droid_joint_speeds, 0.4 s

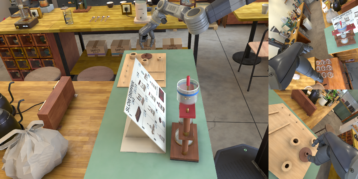R joints 9 67 86 70 -31 -76 -78, 512 -528 1015, 0 0 -100, 99 -12 0, 19, tips 15 23 124, 15 71 125, 7 44 74, -10 40 66, -21 39 59. L joints 92 94 -42 110 98 -98 21, 362 368 1349, 0 0 -100, -100 0 0, 96, tips 15 12 123, 21 -106 124, 4 -106 125, -13 -107 122, -28 -104 102. Torso joints 737. Base. Camera 827 661 1613, -14 -79 -60, -97 24 -8

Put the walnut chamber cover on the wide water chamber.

[0.10, -0.08, 0.03, -0.17, 0.06, 0.13, -0.04, 0.80, 0.000, 0.000, 0.000, 0.000, 0.000, 0.000, 0.000, 0.000, 0.000, 0.000, 0.000, 0.000, 0.000, 0.000, 0.000, 0.00, 0.00, 0.00, 0.01, 0.00, 0.00, 0.00, 0.00, 0.000, 0.000, 0.000, 0.000, 0.000, 0.000, 0.000, 0.000, 0.000, 0.000, 0.000, 0.000, 0.000, 0.000, 0.000, 0.002, 0.000, 0.000, 0.000]
